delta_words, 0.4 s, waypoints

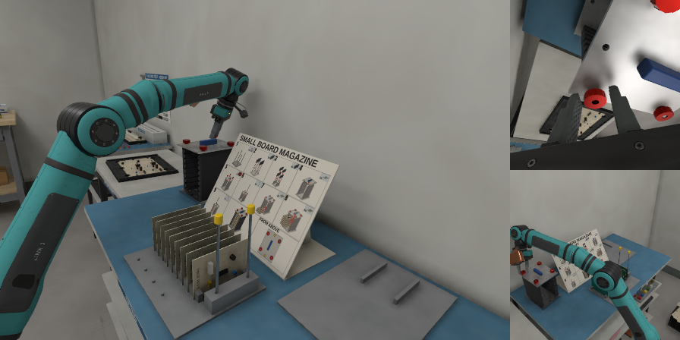R -154 242 1145, -36 93 7, -17 1 -99, 35. Base. Camera 463, 1 32 95, 100 -4 0

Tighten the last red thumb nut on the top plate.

R left 3 down 1 away 1 tipaway 5 ccw 28 tipright 12
